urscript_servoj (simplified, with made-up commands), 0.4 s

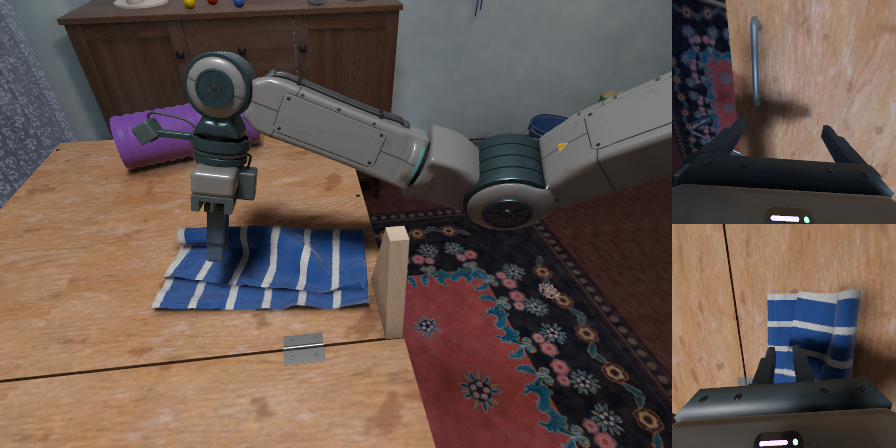R joints 43 23 68 35 -103 -5, 723 -405 919, 19 26 -95, 4 -97 -26, 23. L joints 48 0 68 0 -115 0, 725 239 929, 0 0 -100, 0 -100 0, 110. Torso joints 759. Camera 588 -12 1276, -5 -76 -64, -100 8 -2
right: servoj([0.7536, 0.3950, 1.1794, 0.6069, -1.7899, -0.0795])
right: rq_move(201)
left: servoj([0.8336, 0.0000, 1.1811, -0.0016, -2.0099, -0.0005])
left: rq_move(0)
set_torso([0.759])

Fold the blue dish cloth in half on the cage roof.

right: servoj([1.0321, 0.2705, 0.6898, 0.1846, -1.5560, -0.1580])
left: servoj([0.8322, -0.0001, 1.1857, -0.0013, -2.0131, -0.0002])
